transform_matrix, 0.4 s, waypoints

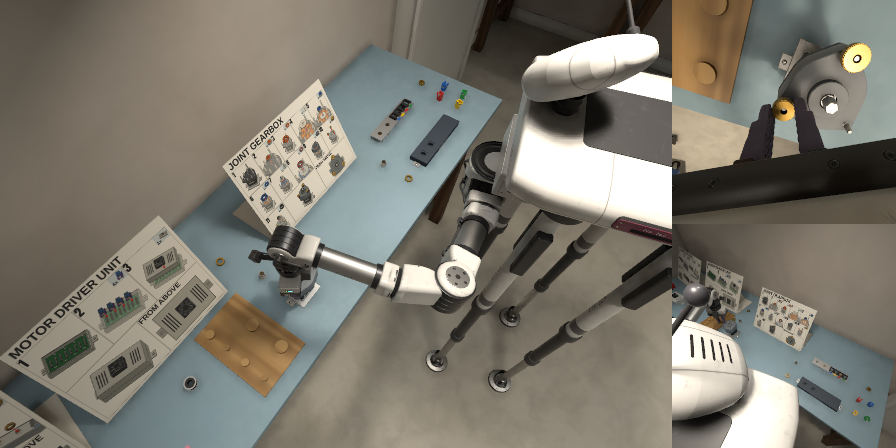R 626 411 970, -1 1 -100, 33 -94 -1, 22. Base. Camera 371 776 1968, 19 -49 -85, -94 -35 -1
matrix: 0.943 0.334 -0.008 0.626 0.334 -0.943 0.009 0.411 -0.004 -0.011 -1.000 0.970; gripper: 0.022
base: 0.000 0.000 0.000

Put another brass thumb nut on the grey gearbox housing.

matrix: 0.850 -0.526 -0.011 0.627 -0.526 -0.850 0.014 0.412 -0.016 -0.006 -1.000 0.968; gripper: 0.012
